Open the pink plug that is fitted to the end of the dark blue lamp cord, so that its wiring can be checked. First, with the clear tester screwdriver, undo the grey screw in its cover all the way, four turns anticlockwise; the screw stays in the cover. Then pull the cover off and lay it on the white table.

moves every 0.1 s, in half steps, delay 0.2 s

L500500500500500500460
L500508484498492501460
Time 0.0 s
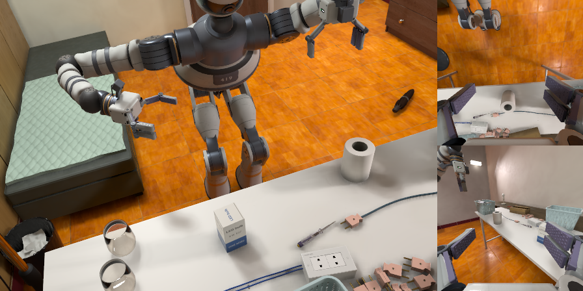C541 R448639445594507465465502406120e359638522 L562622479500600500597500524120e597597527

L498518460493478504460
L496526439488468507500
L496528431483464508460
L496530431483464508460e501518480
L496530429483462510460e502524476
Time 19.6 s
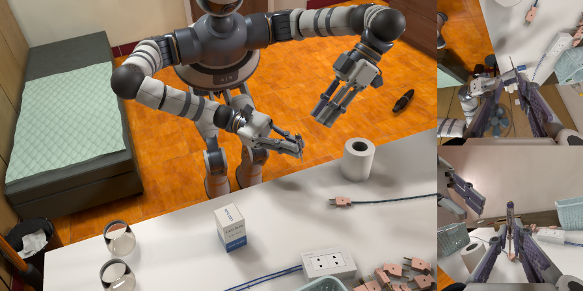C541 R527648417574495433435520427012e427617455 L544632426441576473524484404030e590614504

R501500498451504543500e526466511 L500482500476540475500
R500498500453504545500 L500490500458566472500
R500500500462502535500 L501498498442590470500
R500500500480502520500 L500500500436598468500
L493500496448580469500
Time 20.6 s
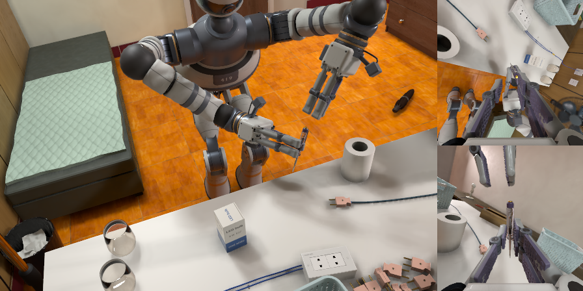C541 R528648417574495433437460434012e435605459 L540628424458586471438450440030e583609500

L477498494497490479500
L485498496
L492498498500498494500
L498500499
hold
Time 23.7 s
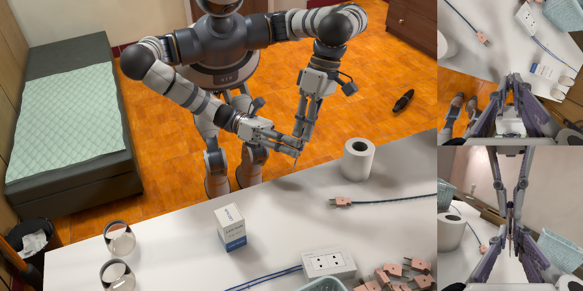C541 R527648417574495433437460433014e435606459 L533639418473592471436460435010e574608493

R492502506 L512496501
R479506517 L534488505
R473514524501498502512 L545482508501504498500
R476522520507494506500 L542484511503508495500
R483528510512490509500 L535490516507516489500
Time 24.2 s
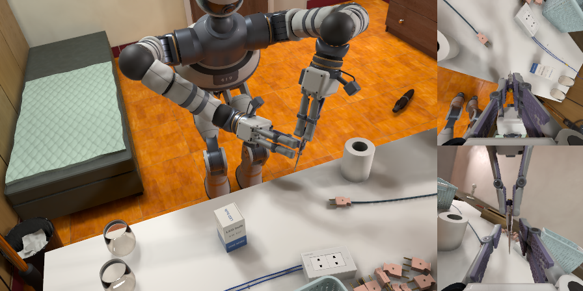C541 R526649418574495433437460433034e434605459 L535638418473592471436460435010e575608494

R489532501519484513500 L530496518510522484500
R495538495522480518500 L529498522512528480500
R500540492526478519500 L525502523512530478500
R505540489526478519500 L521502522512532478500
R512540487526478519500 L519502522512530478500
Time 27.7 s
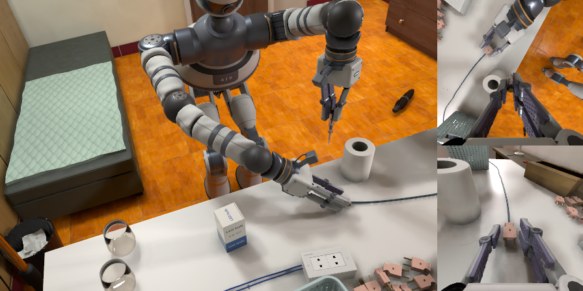C541 R553683404584552485489489401038e456642457 L552636430500600500430500571010e566604491

hold
hold
hold
hold
hold
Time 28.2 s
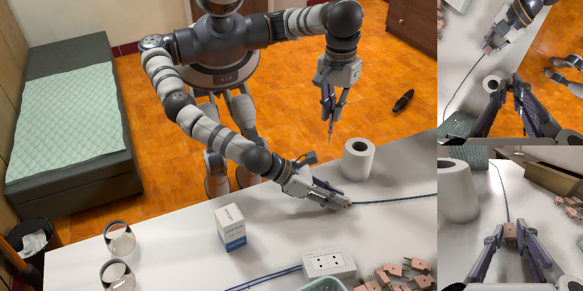C541 R553683403584552485490489401025e456642457 L552636430500600500430500571010e566604491

hold
R501496511502502501500
R499490520502504501500
R495488534500510500500
R492494544500516500500
R494500552502520501500
R494502554502522501500
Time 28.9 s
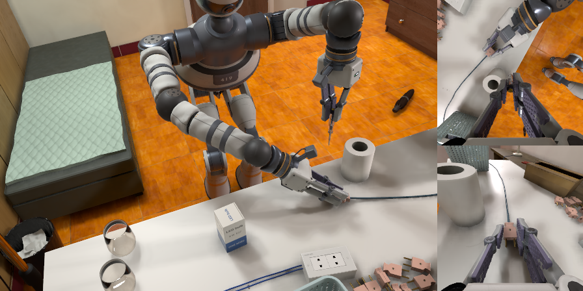C541 R552682408583552481485489402025e451638456 L552636430500600500430500571010e566604491

R493502550502522501500
R489504541501520502500
R488508528501514502500
R493510517
R497508510
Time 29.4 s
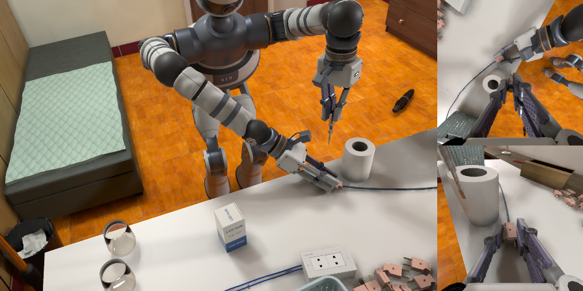C541 R551682419579552468469490406025e455614460 L552636430500600500430500571010e566604491

R501504504
R501504504 L500500500
hold
hold
L504518486500502500500
L507536473
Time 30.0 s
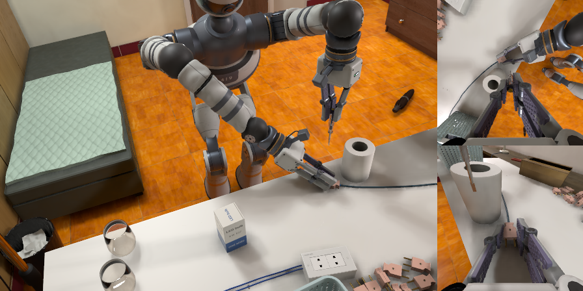C541 R550683421579552467467489406025e459609463 L552636430500600500430500571010e566604491

L510548463
L507548465500502500500
L506546469
L505546474
L502542478
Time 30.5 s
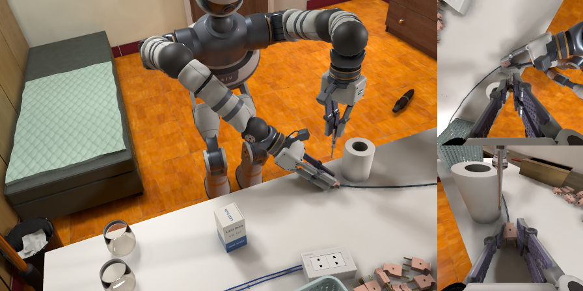C541 R550683421579552467467490406025e459609463 L553645424499600501431499572010e562608488

L501540482
L502534486
L502528492
L501518496
L501512498
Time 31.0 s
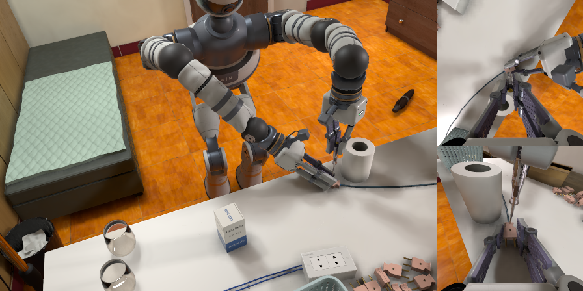C541 R550683421579552467467490406025e459609463 L554655420500600501431499572010e559613485

hold
hold
hold
L500504500
L498508499
L500512500
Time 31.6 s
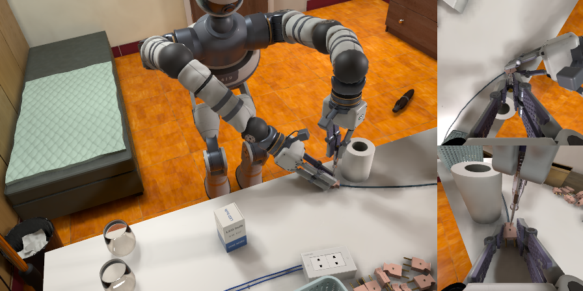C541 R550683421579552467467490406025e459609463 L554657419500600500431500572010e560615485

L500512500
L500512500
L500510500
L500508500
L500508500
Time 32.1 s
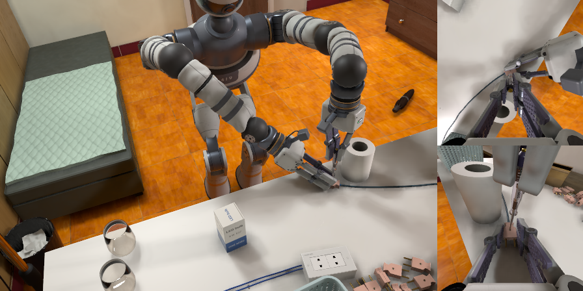C541 R550683421579552467467490406025e459609463 L554659419500600500431500572010e561616485

hold
hold
L502514499
L502520499500494500500
L502520501500456500500
L500520500501414498500
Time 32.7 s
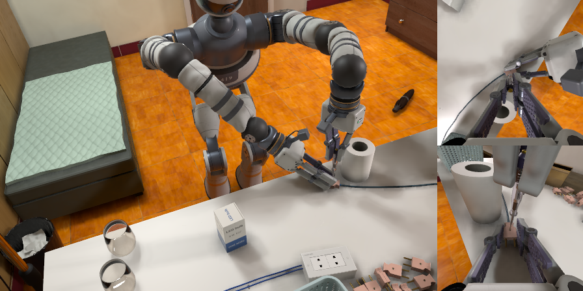C541 R550683421579552467467489406025e459609463 L554659419500600500431500572010e562616485

L502520499502386501500
L501520498502380501500
L501520498502376501500
L501520498502376501500
L501520498502378501500
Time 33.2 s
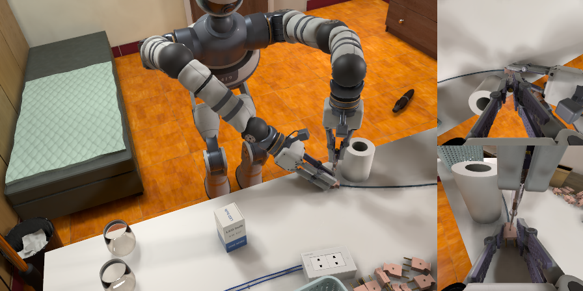C541 R550683421579552467467489406025e459610463 L554659420500600499401500517010e563616485

L502520499501378502500
L501520498502378501500
L501520498502378501500
L501520498502378501500
L498520499500376500500
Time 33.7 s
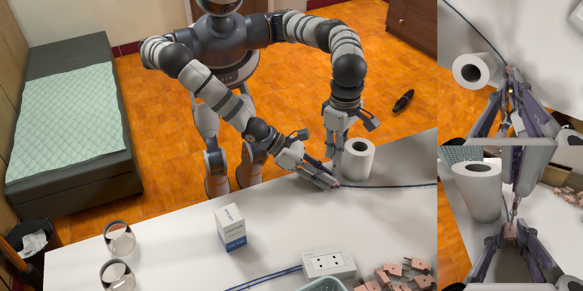C541 R550683421579552467467489406025e459610463 L554659420500600500433499426010e563615486

L498520499500378500500
L499520498502380501500
L501520498501380502500
L499520498502376501500
L499520498502378501500
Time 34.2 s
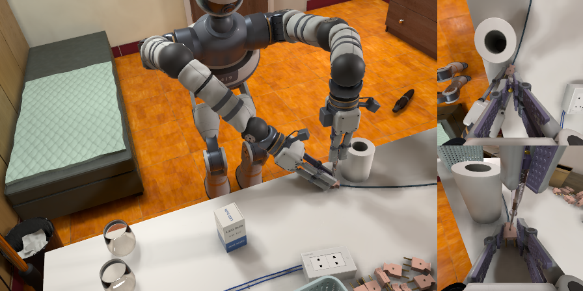C541 R550683421579552467467489406025e459610463 L554659420500600499525499403010e563614486

L499518498502384501500
L501506498501422502500
L498494499500470500500
L500492500500536500500
L500492500500584500500
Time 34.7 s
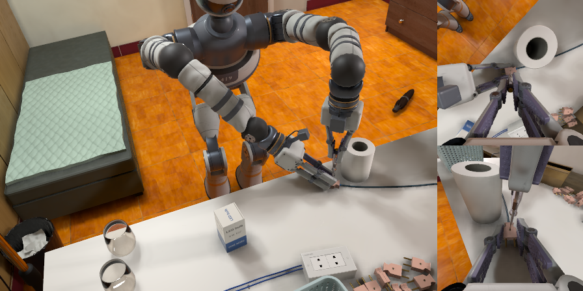C541 R550683421579552467467489406025e459610463 L553659420500600500592500460010e562614486

L502498501500612500500
L502502499500620500500
L502500499500622500500
L501500498500620500500
L498500499499622498500
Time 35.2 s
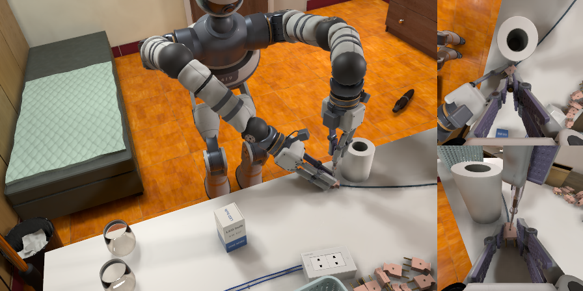C541 R550683421579552467467490406025e459609463 L554658420500600500552500414010e562614486

L500500500499622498500
L502500499500622500500
L502500501500620500500
L501502498500622500500
L501500498500620500500
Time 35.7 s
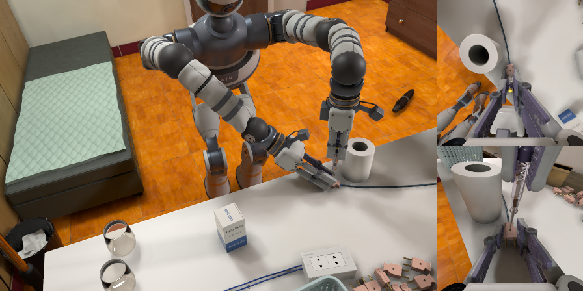C541 R550683421579552467467490406025e459609463 L554658420500600500457500410010e562614486

L501500498500622500500
L501500498500622500500
L501502498500622500500
L500502500500614500500
L498502499501576498500
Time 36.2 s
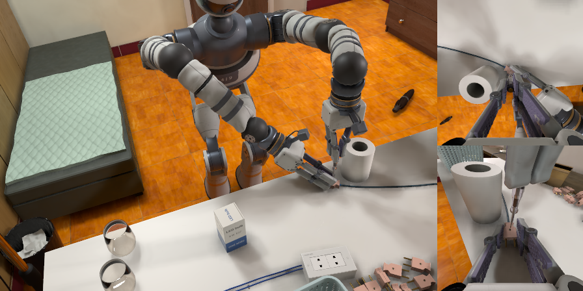C541 R550683421579552467467490406025e459609463 L554658420500600500401500488010e561615485

L500500500500534500500
L498500499500508500500
hold
hold
hold
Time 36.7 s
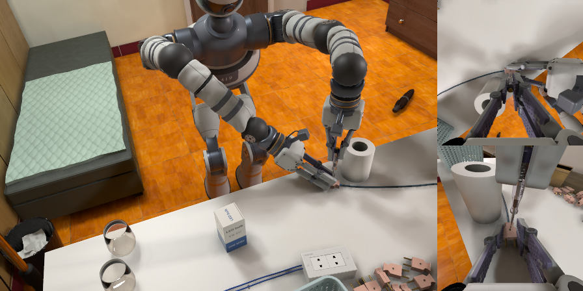C541 R550683421579552467467490406025e459609463 L554658419500600500409500541010e561615485

L502504501
L502508501
L500512500
L500514500500494500500
L500512500500458500500
L501512498502416501500
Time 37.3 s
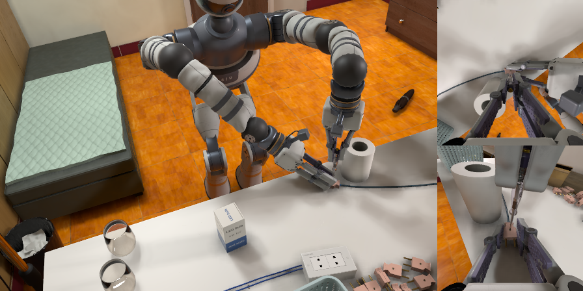C541 R550683421579552467467489406025e459609463 L554659420500600500409500541010e562615485

L500512500502390501500
L498512501500382500500
L500512500500382500500
L501512498501380502500
L501512498501378502500
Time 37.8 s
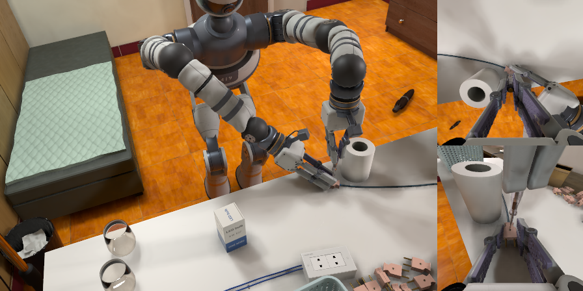C541 R550683421579552467467489406025e459609463 L554659420501600500402500479010e563615486

L498512499500380500500
L498512499500382500500
L498512499500380500500
L498512499500382500500
L499512498500380500500
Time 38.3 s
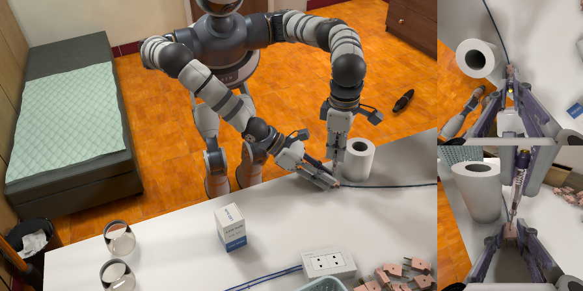C541 R550683421579552467467489406025e459609463 L554659420500600500462500407010e563614486

L501512498499380502500
L501510498499388502500
L501502498500422500500
L501494496502470501500
L502492499500534500500
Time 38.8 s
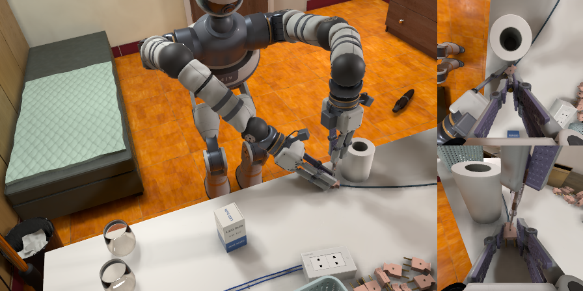C541 R550683421579552467467489406025e459609463 L553659420500600499554500416010e563614486

L500494500500586500500
L502498501500614500500
L500500500500622500500
L502500499500620500500
L502500499498620499500
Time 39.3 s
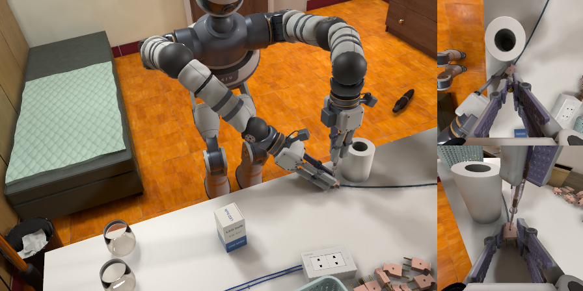C541 R550683421579552467467489406025e459609463 L554658420500600500526500404010e562614486

L501500498500620500500
L500500500498622499500
L499500498500622500500
L501502498500622500500
L501502498500620500500
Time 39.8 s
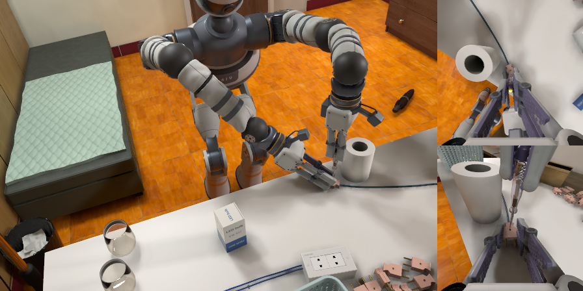C541 R550683421579552467467490406025e459609463 L554658420500600500434500425010e562614486

L502502501498620499500
L501500498500620500500
L499500498500622500500
L496500499501622498500
L502500501498616499500
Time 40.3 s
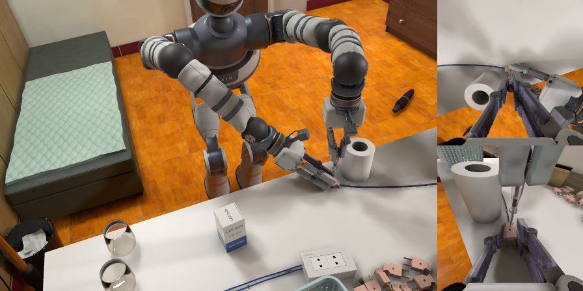C541 R550683421579552467467489406025e459609463 L554658420500600500401500515010e562615485

L500500500500576500500
L500500500500534500500
hold
L500500500500502500500
hold
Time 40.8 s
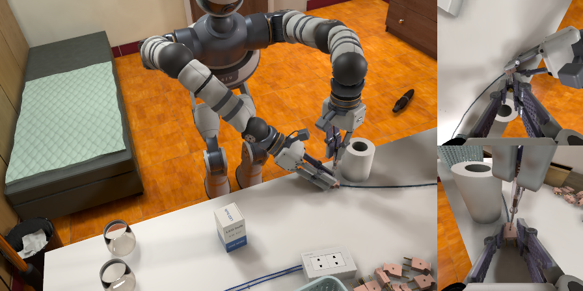C541 R550683421579552467467489406025e459609463 L554658420500600500437500578010e561615485

hold
hold
L500504500500488500500
L500508500500478500500
L500512500500480500500
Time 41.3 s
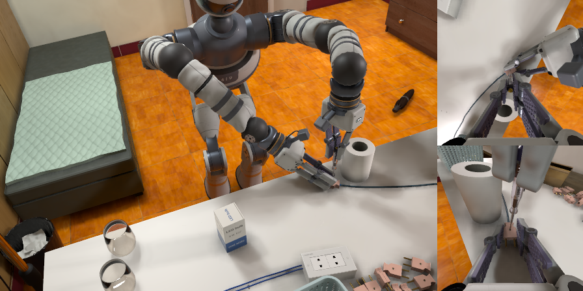C541 R550683421579552467467489406025e459609463 L554658420500600500437500578010e561615485

L500514500500484500500
L500512500500454500500
L501512498502416501500
L501512498502388501500
L502512499502380501500
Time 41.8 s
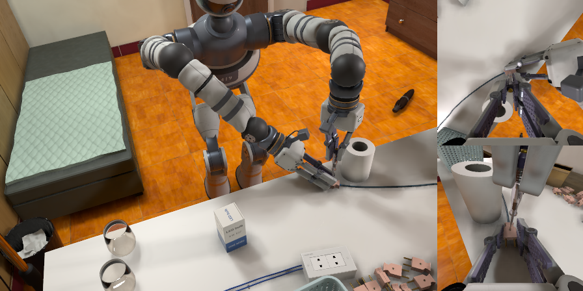C541 R550683421579552467467489406025e459609463 L554659420500600499419501559010e563615486

L502512501500378500500
L503512503499378502500
L499512502500380500500
L500512500502378501500
L500512500502380501500
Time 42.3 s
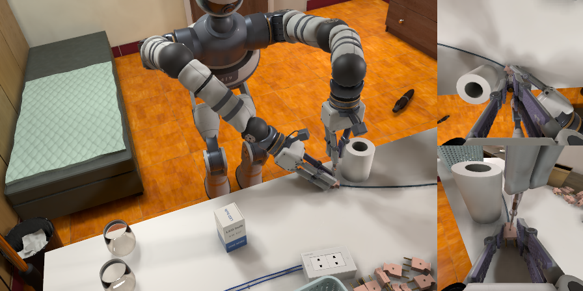C541 R550683421579552467467489406025e459609463 L554659420500600499406499466010e563615486

L500512500502380501500
L500512500502380501500
L500512500502378501500
L500512500502378501500
L502512501501378502500
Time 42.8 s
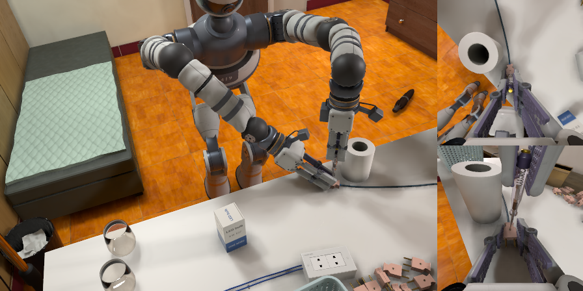C541 R550683421579552467467489406025e459609463 L554659420500600499477500403010e563614486

L498512499502378501500
L498512499502380501500
L498512499502380501500
L500510500501386502500
L502502501501422502500
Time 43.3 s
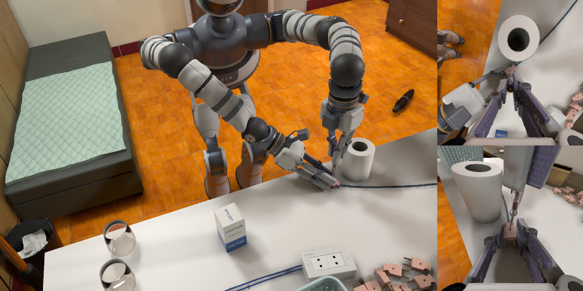C541 R550683421579552467467489406025e459609463 L553659420501600499568499427010e563613486

L500494500502470501500
L500492500502536501500
L500494500500584500500
L501498498500614500500
L502500499500620500500
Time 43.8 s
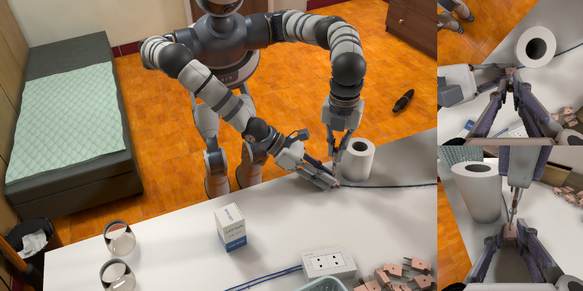C541 R550683421579552467467489406025e459609463 L553658420500600500586500448010e562613486

L501500498500620500500
L502502501498620499500
L502502501498620499500
L502500501498620499500
L500500500500622500500
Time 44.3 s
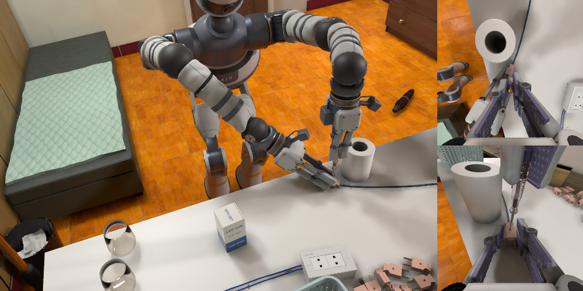C541 R550683421579552467467490406025e459609463 L554658420500600500505500400010e562613486

L498500499501620498500
L499500498501622498500
L501500498500622500500
L501500498500622500500
L501500498500620500500
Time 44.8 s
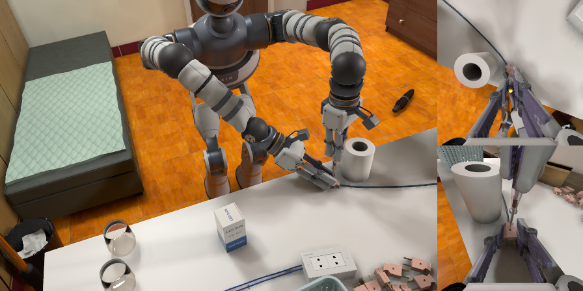C541 R550683421579552467467490406025e459609463 L554658420500600500419500442010e562614486

L501500498500622500500
L501502498500614500500
L500502500500578500500
L500500500500536500500
hold
